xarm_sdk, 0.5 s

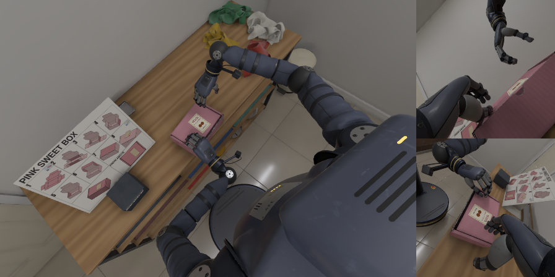R 570 -168 997, 2 -15 -99, -12 98 -15, 70, tips 15 4 124, 21 89 125, 4 89 126, -13 90 122, -28 92 108. L 480 5 951, 85 16 -50, -52 9 -85, 11, tips 15 -34 125, 21 -60 125, 4 -60 125, -13 -61 122, -28 -63 110. Base. Camera 182 123 1749, 30 -20 -93, -63 -77 -4
right.set_servo_cartesian([570.2, -167.6, 996.9, -171.1, 0.0, -173.1])
right.set_gripper_position(617)
right.move_thumb(14.8, 4.4, 124.4)
right.move_index(20.6, 89.3, 125.0)
right.move_middle(3.8, 88.8, 125.6)
right.move_ring(-12.7, 89.8, 121.6)
right.move_little(-27.5, 91.6, 108.4)
left.set_servo_cartesian([480.3, 4.9, 950.9, -120.7, 8.9, -84.8])
left.set_gripper_position(101)
left.move_thumb(14.7, -33.8, 124.5)
left.move_index(20.9, -60.2, 124.9)
left.move_middle(3.8, -60.2, 125.0)
left.move_ring(-12.6, -60.8, 121.6)
left.move_little(-27.6, -63.2, 109.6)
base.move(0.0, 0.0, 0.0)

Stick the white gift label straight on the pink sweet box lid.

right.set_servo_cartesian([571.6, -167.5, 996.1, -171.1, 0.0, -173.1])
right.set_gripper_position(616)
right.move_index(20.5, 89.4, 125.0)
right.move_middle(3.4, 88.4, 125.3)
right.move_ring(-12.6, 89.9, 121.6)
right.move_little(-27.5, 91.2, 108.2)
left.set_servo_cartesian([471.3, 1.9, 943.2, -121.2, 9.3, -84.9])
left.set_gripper_position(299)
left.move_thumb(18.6, -11.8, 126.5)
left.move_index(21.0, -59.9, 124.8)
left.move_middle(3.9, -60.3, 125.0)
left.move_ring(-12.8, -60.2, 121.8)
left.move_little(-27.7, -62.5, 109.5)
base.move(0.1, 0.0, 0.0)
